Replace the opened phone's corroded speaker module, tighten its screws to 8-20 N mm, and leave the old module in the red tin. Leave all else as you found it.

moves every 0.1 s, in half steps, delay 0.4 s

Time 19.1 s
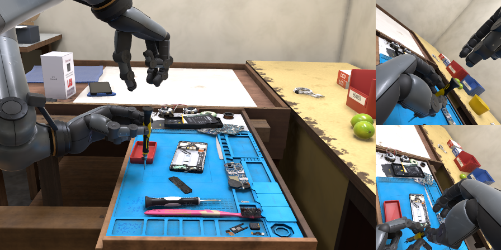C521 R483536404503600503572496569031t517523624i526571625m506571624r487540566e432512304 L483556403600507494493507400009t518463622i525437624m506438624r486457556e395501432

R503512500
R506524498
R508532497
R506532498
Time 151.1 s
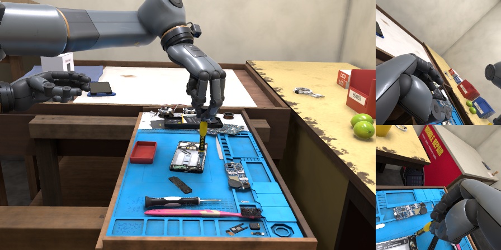C521 R513553411503600492568492427004t516535623i524555625m506556624r486543556e429510369 L445546435600505495495506400042t517483624i526424624m506425624r487459566e388468438

Rt502509497i500495498
Rt502510497i500494498m500495498
Rt502511497
hold
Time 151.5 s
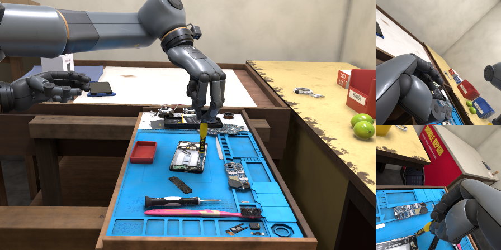C521 R513554411503600492568492427004t516535623i524555625m506556624r486543556e429510369 L445546435600505495495506400042t517483624i526424624m506425624r487459566e388468438

R498498501
R498494501
R500494500t501509497i500495498
Rt501506498m500496499
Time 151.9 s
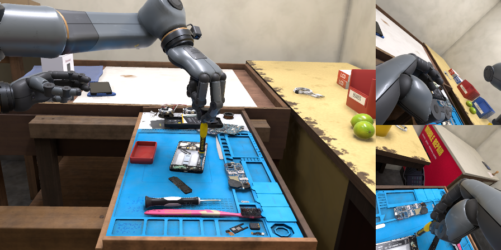C521 R513554411503600492568492427004t517535623i524555625m506556624r486543556e429510369 L445546435600505495495506400042t517483624i526424624m506425624r487459566e388468438

hold
Rt501507498i500496498
Rm500497498
hold
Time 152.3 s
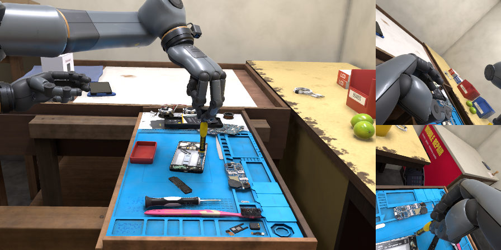C521 R513553411503600492568492427004t517535623i524555625m506556624r486543556e429510369 L445546435600505495495506400042t517483624i526424624m506425624r487459566e388468438

hold
R496500498
R493500498
R495500497
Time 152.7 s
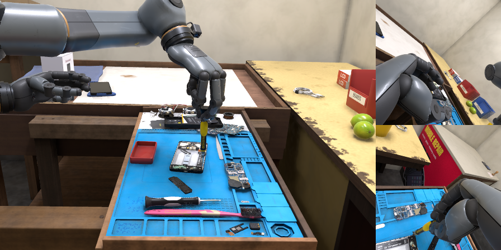C521 R513553411503600492568492427004t517534623i524555624m506555624r486543556e429510369 L445546435600505495495506400042t517483624i526424624m506425624r487459566e388468438

hold
hold
hold
hold
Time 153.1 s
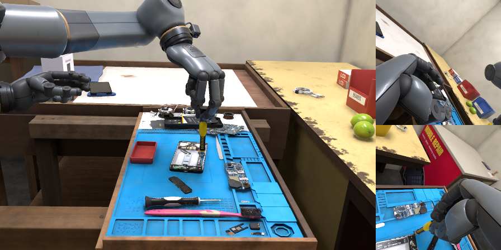C521 R512553411503600492568492427005t517534623i524555624m506556624r486543556e430511367 L445546435600505495495506400042t517483624i526424624m506425624r487459566e388468438

R498500501
hold
hold
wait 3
R500498503
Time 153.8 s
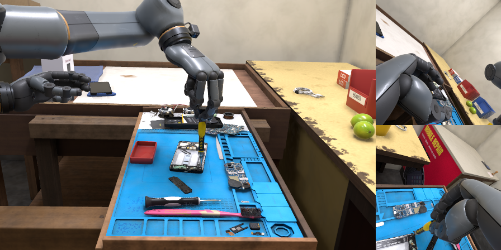C521 R512553411503600492568492427005t517534623i524555624m506556624r486543556e430511367 L445546435600505495495506400042t517483624i526424624m506425624r487459566e388468438

hold
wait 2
R499502498
R499504498
R500506500
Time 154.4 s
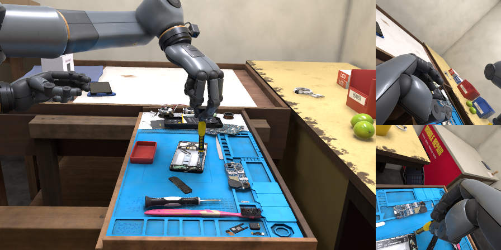C521 R512553411503600492568492427005t517534623i524555624m506556624r486543556e430510367 L445546435600505495495506400042t517483624i526424624m506425624r487459566e388468438

R500506500
R500504500
hold
Rt501509498i500496499m500496499
Rt501510497i500495499m500496498
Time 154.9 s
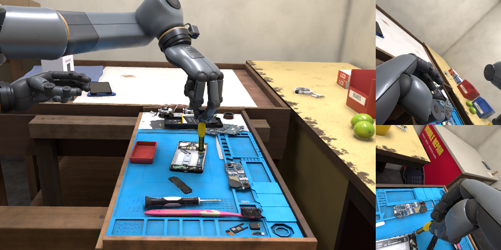C521 R512554411503600492568492427004t517534623i524555624m506556624r486543556e430511367 L445546435600505495495506400042t517483624i526424624m506425624r487459566e388468438

Rt501511496m500495498
R500498500i500494498
R500494500
R500492500t501509498i500495498
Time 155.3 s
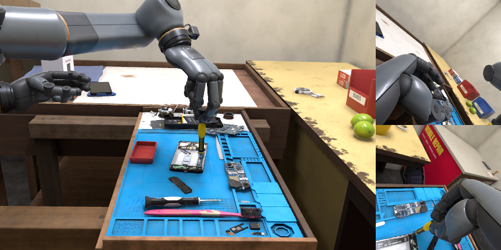C521 R512554411503600492568492427004t517535623i524555624m506556624r486543556e430511367 L445546435600505495495506400042t517483624i526424624m506425624r487459566e388468438

R499494498t500507498i500496498m500496498
hold
Ri500496499
Rt501507498
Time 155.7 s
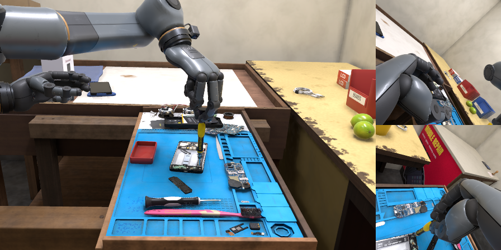C521 R512553411503600492568492427004t517535622i524555625m506556624r486543556e430511367 L445546435600505495495506400042t517483624i526424624m506425624r487459566e388468438

hold
hold
R500500500
R503502500
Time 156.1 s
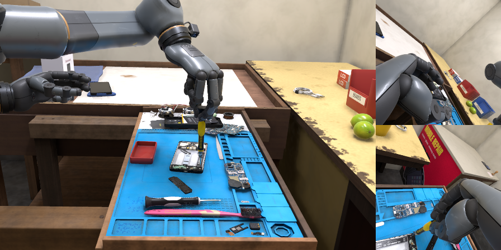C521 R512553411503600492568492427004t517535623i524555625m506556624r486543556e430511367 L445546435600505495495506400042t517483624i526424624m506425624r487459566e388468438

hold
hold
hold
R502498499
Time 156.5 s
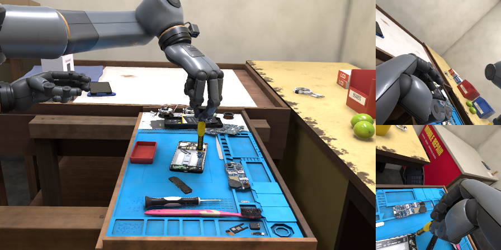C521 R512553411503600492568492427004t517535623i524555625m506556624r486543556e430511367 L445546435600505495495506400042t517483624i526424624m506425624r487459566e388468438

R504498499
R503498500
hold
hold
hold
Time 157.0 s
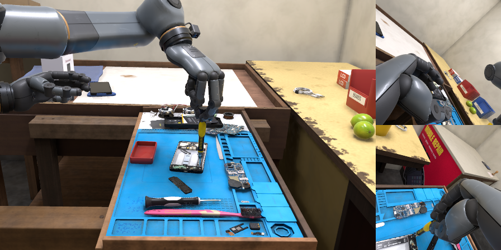C521 R512553411503600492568492427004t517535623i524555625m506556624r486543556e429510368 L445546435600505495495506400042t517483624i526424624m506425624r487459566e388468438

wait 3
R500502500
R500504500
R500506500
R500506500
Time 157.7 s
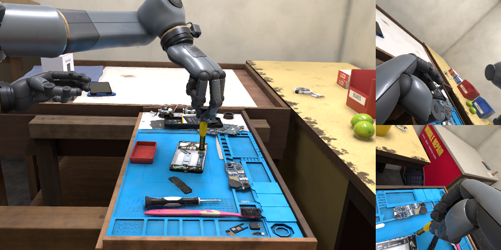C521 R513553411503600492568492427004t517535623i524555625m506556624r486543556e429510368 L445546435600505495495506400042t517483624i526424624m506425624r487459566e388468438

hold
Rt501508497i500495498
Rt501510497
Rt501511497i500494498m500495498
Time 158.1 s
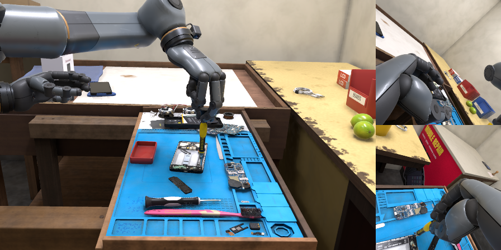C521 R513554411503600492568492427004t517535623i524555625m506556624r486543556e429510369 L445546435600505495495506400042t517483624i526424624m506425624r487459566e388468438

R500504500500496500500
R498506501500476500500
R497504502500456500500e529538418
R497502500500446500500e523548416
R497502500500438500500
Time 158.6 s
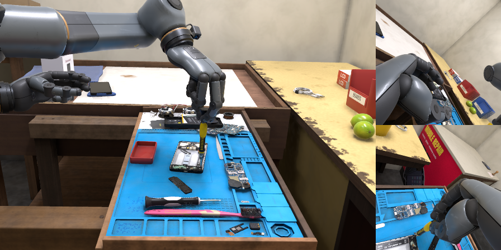C521 R513554411503600492569492428004t517535623i524555625m506556624r486543556e429511368 L445546435600505495495506400042t517483624i526424624m506425624r487459566e388468438

R496502501500416500500
R494502499501396502500
R495502497501388502500e505508384
R495504497500386500500
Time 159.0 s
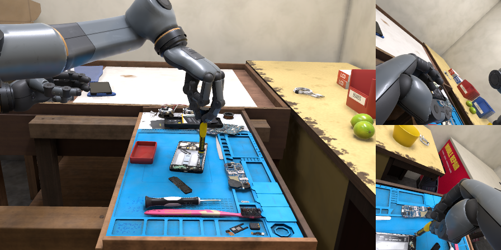C521 R512554412506600494590492458004t517535623i524555625m506556624r486543556e435518351 L445546435600505495495506400042t517483624i526424624m506425624r487459566e388468438

R493504498500390500500
R493504495500396500500
R497506492501402502500
R499506493501406502500
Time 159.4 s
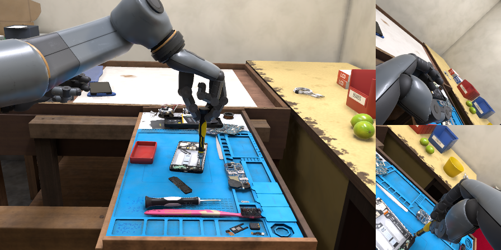C521 R511554412508600499593492535004t517535623i524555625m506556624r486543556e436521328 L445546435600505495495506400042t517483624i526424624m506425624r487459566e388468438

R499506493501412502500
R499506496500422500500
R500504497500428500500
R500506497501436502500
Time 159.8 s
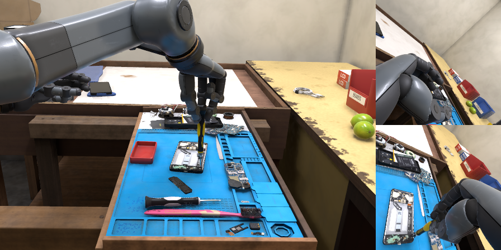C521 R510554411506600505546493588004t517535623i524555625m506556624r486543556e436517323 L445546435600505495495506400042t517483624i526424624m506425624r487459566e388468438

R497506500501460502500
hold
hold
hold
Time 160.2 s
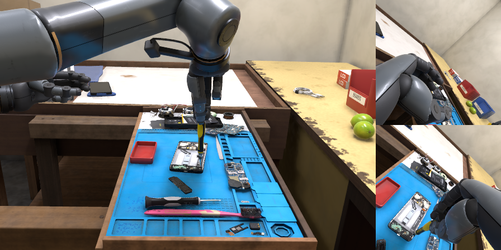C521 R510554410503600508496492600004t517535623i524555625m506556624r486543556e438512337 L445546435600505495495506400042t517483624i526424624m506425624r487459566e388468438

hold
R500498500
R500490500498504501500
R503490500500528500500t500508497m500496498
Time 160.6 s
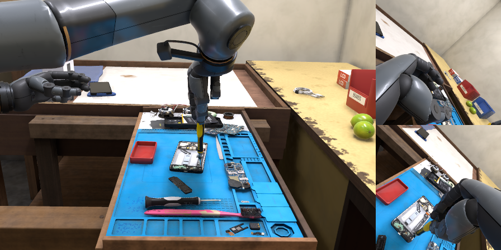C521 R510554410502600509489492599004t517535623i524555625m506556624r486543556e438511340 L445546435600505495495506400042t517483624i526424624m506425624r487459566e388468438

R503494500500556500500t500506498i500495498
R497500500500570500500t501508497e495520413
R497500502500576500500t501510497i500495498m500495498
R499502506500584500500t501511497i500494498e489534463
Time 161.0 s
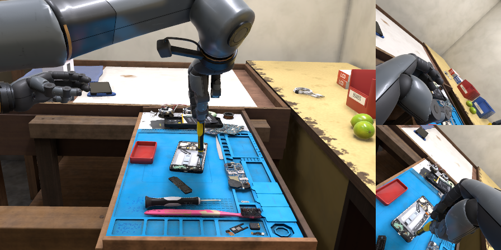C521 R510552410503600508497492600004t517535623i524555625m506556624r486543556e438512336 L445546435600505495495506400042t517483624i526424624m506425624r487459566e388468438

R501500507503592500500e487556493
R502498506503600500500
R504498505502606499500
R505498503500610497500
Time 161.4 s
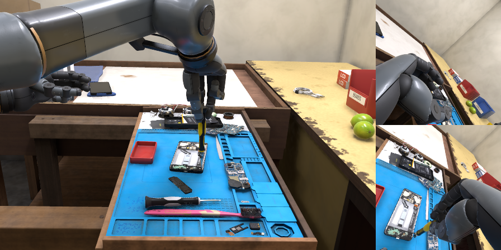C521 R511552410506600504551494586004t516535623i524555625m506556624r486543556e436517322 L445546435600505495495506400042t517483624i526424624m506425624r487459566e388468438

R504500502500614500500
R506500501500614500500
R503500500497608500500
R501500502497592500500e485464616
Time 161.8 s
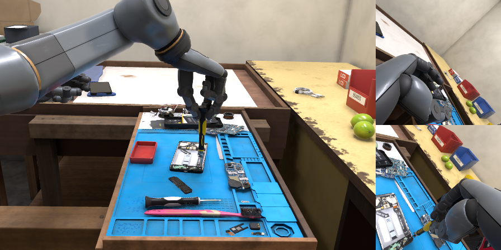C521 R511552411508600500596492527004t516535623i524555625m506556624r486543556e435524329 L445546435600505495495506400042t517483624i526424624m506425624r487459566e388468438

R500500500498574501500e484450599
R500500497498566501500e474442600
R500496497498546501500
R497494500500520500500
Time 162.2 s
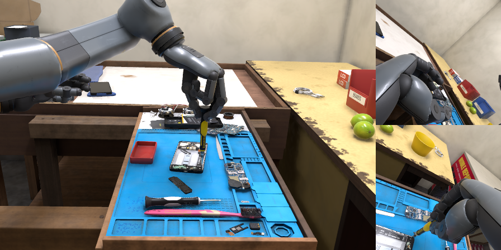C521 R512553411506600494588492453004t516535623i524555625m506556624r486543556e434520353 L445546435600505495495506400042t517483624i526424624m506425624r487459566e388468438

R497500500500504500500t501508497i500495498m500496498
Rt501507498i500496498
hold
R500500503
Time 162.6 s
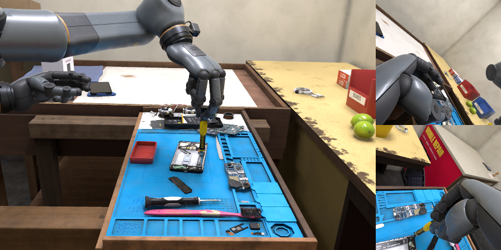C521 R512552411503600492567492426004t516535623i524555625m506556624r486543556e429512368 L445546435600505495495506400042t517483624i526424624m506425624r487459566e388468438

R500502503
hold
hold
R497502500
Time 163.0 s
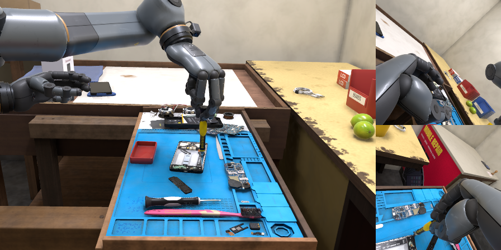C521 R512552411503600492567492426004t516535623i524555624m506556624r486543556e429512368 L445546435600505495495506400042t517483624i526424624m506425624r487459566e388468438

R494502499
hold
hold
hold
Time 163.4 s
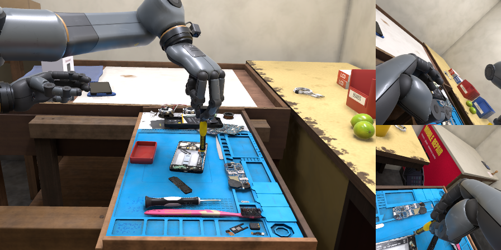C521 R512553411503600492567492427004t516535623i524555624m506556624r486543556e429512368 L445546435600505495495506400042t517483624i526424624m506425624r487459566e388468438

R500502500
R500504500
R500506500
R499506498
hold
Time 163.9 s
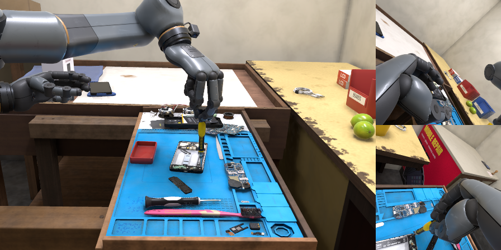C521 R512553411503600492567492427004t516535623i524555624m506556624r486543556e429512368 L445546435600505495495506400042t517483624i526424624m506425624r487459566e388468438

hold
Rt502509497
Rt502511497i500495499m500495498
Ri500494498
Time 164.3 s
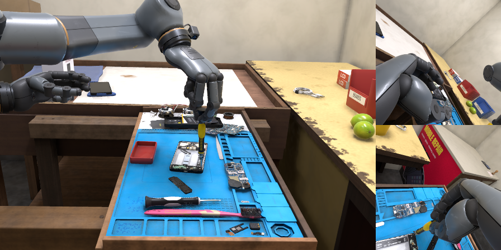C521 R511554411503600492567492427004t516535623i524555624m506556624r486543556e429513367 L445546435600505495495506400042t517483624i526424624m506425624r487459566e388468438

R500498500
R500492500
Rt501509497i500495498
Rt501507498i500496499m500496499
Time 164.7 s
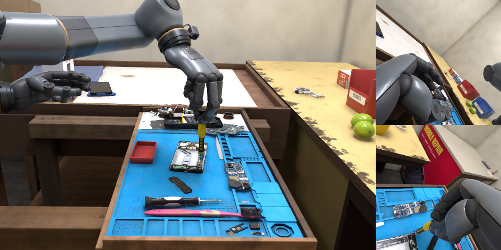C521 R511554411503600492567492427004t517535623i524555625m506556624r486543556e429513367 L445546435600505495495506400042t517483624i526424624m506425624r487459566e388468438

hold
hold
Rm500496498
hold
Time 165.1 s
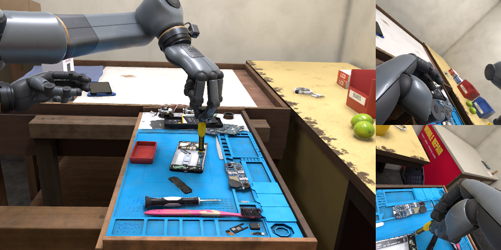C521 R511553411503600492567492427004t517535623i524555625m506556624r486543556e429512367 L445546435600505495495506400042t517483624i526424624m506425624r487459566e388468438

hold
R500500497
hold
R500500497
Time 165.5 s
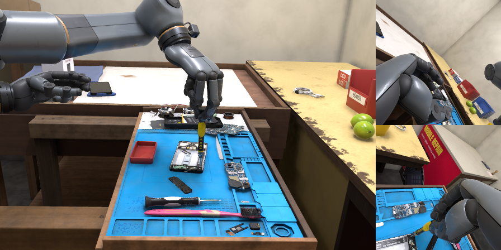C521 R511553411503600492567492427004t517535623i524555625m506556625r486543556e429512367 L445546435600505495495506400042t517483624i526424624m506425624r487459566e388468438

hold
hold
hold
hold
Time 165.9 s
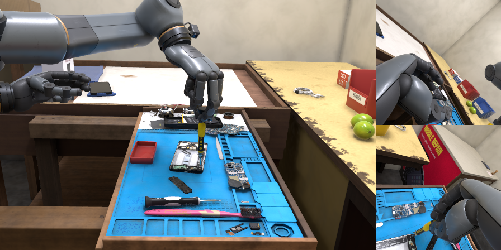C521 R512553410503600492567492427004t517535623i524555625m506556625r486543556e430513367 L445546435600505495495506400042t517483624i526424624m506425624r487459566e388468438

R501498502
hold
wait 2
R500502500
R500506500
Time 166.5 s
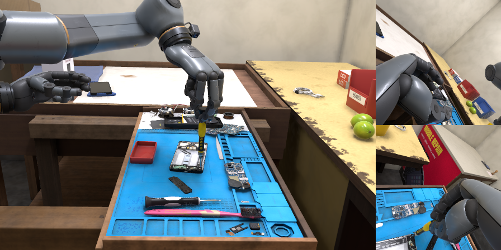C521 R512553410503600492567492426004t517535623i524555625m506556625r486543556e429512367 L445546435600505495495506400042t517483624i526424624m506425624r487459566e388468438

R500508500
R500506500
hold
Rt500509497i500495498m500496498
R500506500t500510497i500494498m500495498
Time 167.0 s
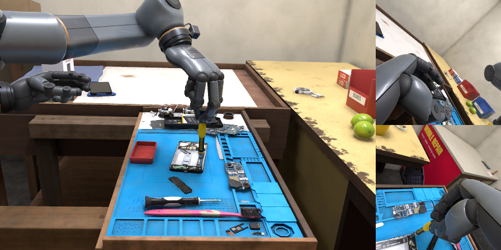C521 R512553410503600492567492427004t517535623i524555625m506555624r486543556e429513367 L445546435600505495495506400042t517483624i526424624m506425624r487459566e388468438

Rt500511496m500495497
hold
R500506500500482500500
R498506501500454500500e526546423
R499504498500438500500
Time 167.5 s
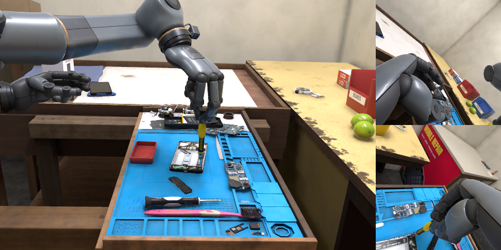C521 R512554411503600492567492427004t517535623i524555625m506555624r486543556e429513367 L445546435600505495495506400042t517483624i526424624m506425624r487459566e388468438

R500504497500426500500
R500504500500408503500
R498504501498392501500
R496504498500386500500
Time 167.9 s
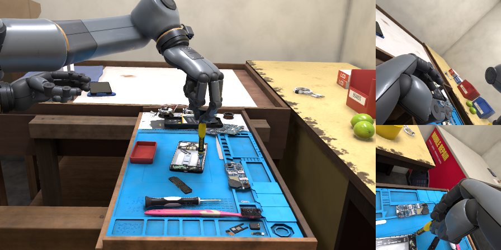C521 R512554411505600493582492443004t516535623i524555625m506556624r486543556e433519355 L445546435600505495495506400042t517483624i526424624m506425624r487459566e388468438

R495504497501388502500
R498506497501390502500
R498506497500392500500
R499506496500398500500
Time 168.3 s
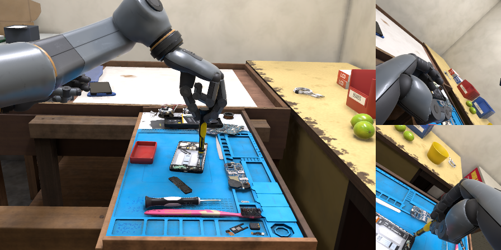C521 R512554411508600497599492509004t516535622i524555625m506556624r486543556e435524332 L445546435600505495495506400042t517483624i526424624m506425624r487459566e388468438

R501504494501404502500
R501504494501414502500
R500504497500426500500
R500504497500432500500
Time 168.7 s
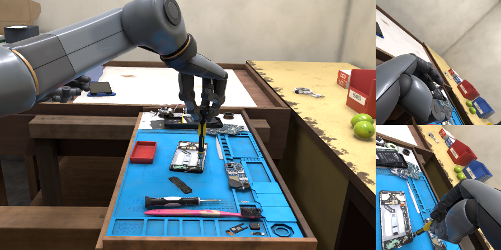C521 R511554411507600503563493577004t516535622i524555625m506556624r486543556e436521323 L445546435600505495495506400042t517483624i526424624m506425624r487459566e388468438

R499504498501444502500
R497504500501468502500
hold
hold
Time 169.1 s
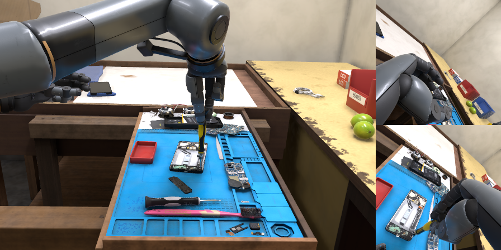C521 R511554410504600507509493599004t516535622i524555625m506556624r486543556e438515335 L445546435600505495495506400042t517483624i526424624m506425624r487459566e388468438

hold
R501496502
R501490502499506498500
R501490502499528498500t501508498m500495499
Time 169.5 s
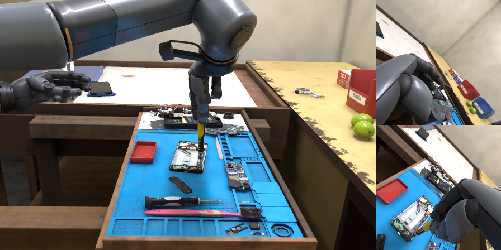C521 R510554410502600509489492599004t516535622i524555625m506556624r486543556e438511341 L445546435600505495495506400042t517483624i526424624m506425624r487459566e388468438

R500496497500550500500t501506499i500495498m500496499
R497498500501562502500t501507498
R497500502500572500500t502509497m500495498
R498500507500582500500t502511497i500495498e485542458
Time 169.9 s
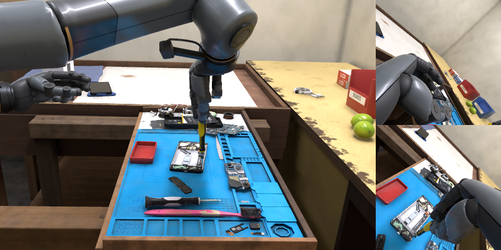C521 R511553410503600508493492599004t516535622i524555625m506556624r486543556e438513337 L445546435600505495495506400042t517483624i526424624m506425624r487459566e388468438

R499500506503590500500m500495497e484554487
R502498506503600500500
R502498503502606499500i500494497
R502498506500610500500i500494498
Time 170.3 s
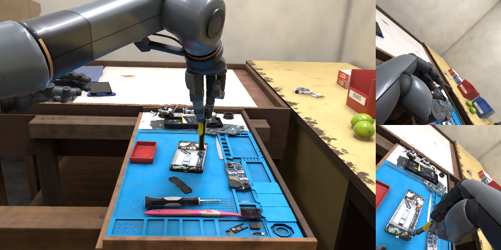C521 R511552410506600505540493591004t517535623i524555625m506555624r486543556e436521324 L445546435600505495495506400042t517483624i526424624m506425624r487459566e388468438

R504498505500612500500
R504498505499616498500
R502500503497612500500
R501500502498592501500e488460611
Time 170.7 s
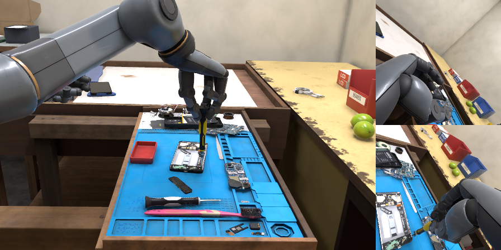C521 R511552410508600501591492540004t517535623i524555624m506555624r486543556e434527330 L445546435600505495495506400042t517483624i526424624m506425624r487459566e388468438

R500500500498574501500e488446591
R502500499498564501500e483436588
R500498497498552501500 L500500497
R499496498499528498500
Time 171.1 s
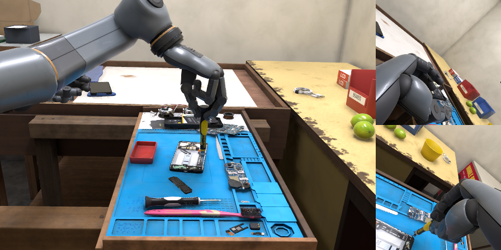C521 R512552411506600495592493462004t517535623i524555625m506555624r486543556e433523353 L445546435600505495495506400042t517483624i526424624m506425624r487459566e388468438

R498498501t500509497m500496498 L498500501
Rt500507498i500496499m500497499
hold
R498500501
